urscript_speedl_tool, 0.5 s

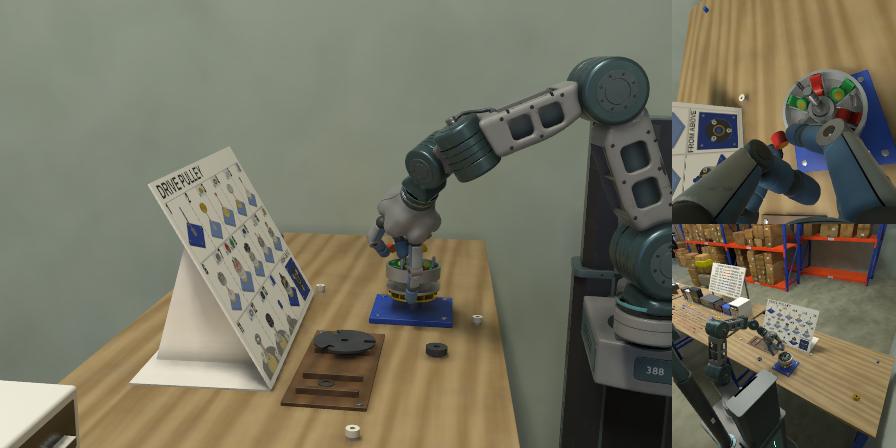R 108 336 1390, -18 71 69, 28 70 -65, 53, tips 0 29 121, 15 0 159, 0 100 154, -15 0 159. Base. Camera 473, 0 21 98, 100 -1 0

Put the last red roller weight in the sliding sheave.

speedl(in_tool([0.000, -0.001, 0.017, 0.04, 0.05, -0.17]), a=5)
rq_move(171)
set_thumb([0.000, 0.000, 0.000])
set_index([0.000, 0.000, 0.000])
set_middle([0.000, 0.000, 0.000])
set_ring([0.000, 0.000, 0.000])
set_base([0.000, 0.000, 0.000])
